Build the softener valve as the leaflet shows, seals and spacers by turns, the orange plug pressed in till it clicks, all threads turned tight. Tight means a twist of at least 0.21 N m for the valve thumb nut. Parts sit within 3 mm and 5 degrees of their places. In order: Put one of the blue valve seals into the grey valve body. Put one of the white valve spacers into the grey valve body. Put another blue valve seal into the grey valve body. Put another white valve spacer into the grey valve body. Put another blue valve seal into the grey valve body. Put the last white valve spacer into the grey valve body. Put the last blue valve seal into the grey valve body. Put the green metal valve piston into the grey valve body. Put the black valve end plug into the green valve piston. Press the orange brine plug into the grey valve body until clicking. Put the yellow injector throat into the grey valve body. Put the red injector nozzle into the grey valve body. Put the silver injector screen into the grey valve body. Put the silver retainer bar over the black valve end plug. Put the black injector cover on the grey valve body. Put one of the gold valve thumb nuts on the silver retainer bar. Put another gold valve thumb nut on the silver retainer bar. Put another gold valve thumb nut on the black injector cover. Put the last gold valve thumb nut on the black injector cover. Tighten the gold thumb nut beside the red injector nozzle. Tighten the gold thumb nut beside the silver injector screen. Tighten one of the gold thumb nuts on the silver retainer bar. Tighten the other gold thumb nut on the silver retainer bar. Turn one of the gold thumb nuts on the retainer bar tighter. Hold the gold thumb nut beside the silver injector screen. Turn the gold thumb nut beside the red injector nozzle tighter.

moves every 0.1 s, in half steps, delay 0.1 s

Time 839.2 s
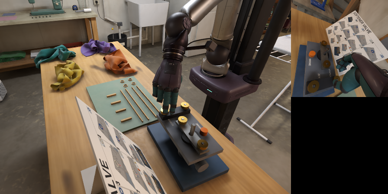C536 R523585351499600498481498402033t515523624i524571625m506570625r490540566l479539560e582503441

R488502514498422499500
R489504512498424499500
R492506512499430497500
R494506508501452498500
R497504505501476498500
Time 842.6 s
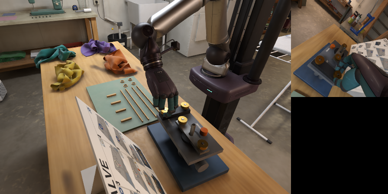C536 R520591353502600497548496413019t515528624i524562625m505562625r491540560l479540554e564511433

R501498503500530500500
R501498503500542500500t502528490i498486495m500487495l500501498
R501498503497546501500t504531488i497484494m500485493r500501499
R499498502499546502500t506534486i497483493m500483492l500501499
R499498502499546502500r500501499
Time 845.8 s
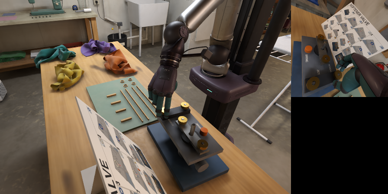C536 R520591353499600497466497406034t514522624i524571625m505570625r490541560l478540555e583503440

Rm501500500
Rl500500502
Rr500500502
Rl500500502
hold
R503484504500496500500l501499502
R508466506500490500500
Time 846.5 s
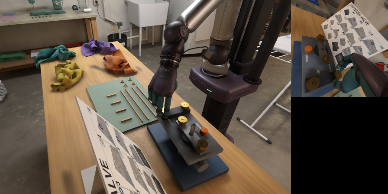C536 R520591353499600497466497406032t515523624i524570625m506570625r490540566l478540558e583503440

R515458510500474500500
R527466514500456500500
R535480515500440500500
R540490518498434499500
R539496520498432499500
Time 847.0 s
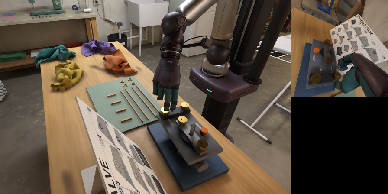C536 R524585355500600497489497401032t515523624i524570625m506570625r490540566l479539560e582503443

R537500519498432499500
R536502518500430500500
R532502516500430500500
R529502514500432500500
R527502514500432500500
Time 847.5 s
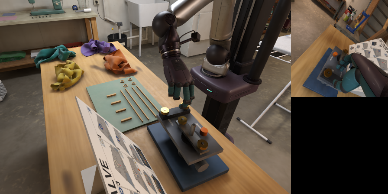C536 R532584358501600497536497407032t515523624i524570625m506570625r490540566l479539560e577504442

R523506512501434498500
R520508510501438498500e468520466
R512506508501456498500
R506504505500476500500
R503500504
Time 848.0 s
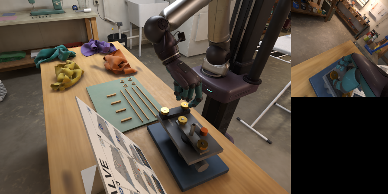C536 R537586360503600498579497438032t515523624i524570625m506570625r490540566l479539560e570508436

hold
hold
R501510503
R501520503
R503524504
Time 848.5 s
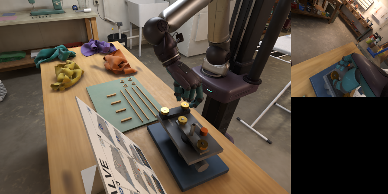C536 R537587361503600498581497441032t515523624i524570625m506570625r490540566l479539560e569508435

R502520501
R502512501
hold
hold
hold
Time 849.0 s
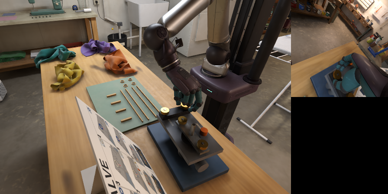C536 R538591360503600498581497441032t515523624i524570625m506570625r490540566l479539560e568509435

R500498504t500504500i500496500m500495500
hold
Rt500504500i500496500m500495500
Rt500504500i500496500m500495500
Rt500499500i500496500m500495500
R501498503500502500500i500498500m500499500
R501498503500516500500t502513496i499495498m500494497r500501499l500500499
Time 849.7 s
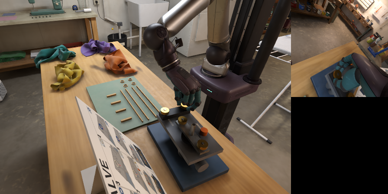C536 R538591361503600498581497441023t515526624i524565625m506564626r490540566l479539560e568509435

R501498503500530500500t503527491i498489496m499488494r500500497l500500497
R501498503500542500500t504536485i498484494m499483491l501500497
R501498503500546500500t504534486r500500497
R504496502500546500500i498484494r500500497l501501497
R504496502500546500500m499483492
